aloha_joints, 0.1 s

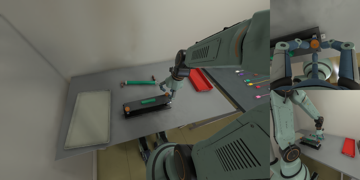R joints 16 -7 129 5 47 116, 295 -84 107, 0 0 -100, -71 -71 0, 34, tips 0 -25 132, 21 13 133, -21 12 132. Torso joints 153. Base. Head -14 56. Camera 52 193 591, 54 -14 -83, -24 -97 0
[0.282, -0.115, 2.254, 0.081, 0.815, 2.021, 0.24, 0.000, -0.025, 0.132, 0.021, 0.013, 0.133, -0.021, 0.012, 0.132, 0.153, 0.000, 0.000, 0.000, -0.245, 0.978]

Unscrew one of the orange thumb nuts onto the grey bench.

[0.279, -0.080, 2.283, 0.088, 0.744, 2.015, 0.24, 0.000, -0.025, 0.132, 0.022, 0.013, 0.133, -0.022, 0.013, 0.132, 0.153, 0.000, 0.000, 0.000, -0.245, 0.977]
